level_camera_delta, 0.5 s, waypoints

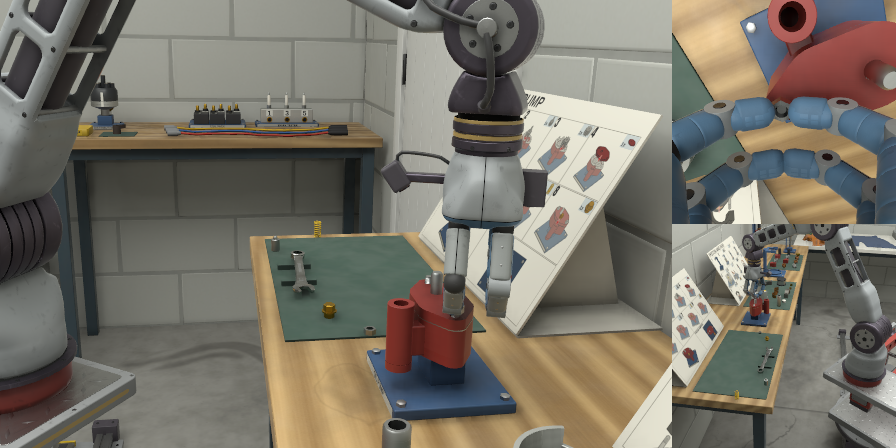R 132 244 599, 0 100 0, 20 0 98, 7, tips 19 -13 131, 18 11 131, -18 5 130, -18 -7 129. Camera 343, 0 26 96, 100 -2 0

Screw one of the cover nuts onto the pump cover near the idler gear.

R486501486500634500493t500507496i500488494m500492495r500508496
